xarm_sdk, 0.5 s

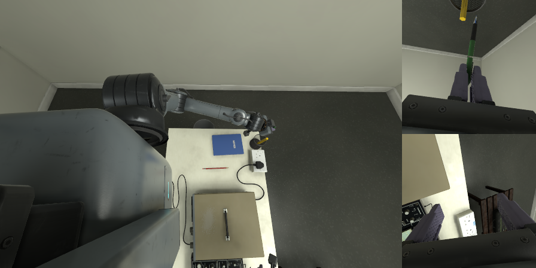R 431 -259 275, 48 -2 -87, 87 -3 48, 94. L 571 347 261, 73 12 -68, -8 99 8, 11. Base. Camera 164 56 990, 3 36 -93, 100 -7 0
right.set_servo_cartesian([430.8, -259.5, 275.5, 151.0, 0.0, 88.3])
right.set_gripper_position(850)
left.set_servo_cartesian([571.2, 347.0, 260.6, 173.1, 47.0, 179.8])
left.set_gripper_position(98)
base.move(0.0, 0.0, 0.0)

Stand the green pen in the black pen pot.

right.set_servo_cartesian([430.7, -259.7, 275.5, 151.0, 0.0, 88.3])
left.set_servo_cartesian([578.3, 351.6, 243.7, 179.7, 47.9, 189.5])
left.set_gripper_position(0)
base.move(0.0, -0.1, 0.0)
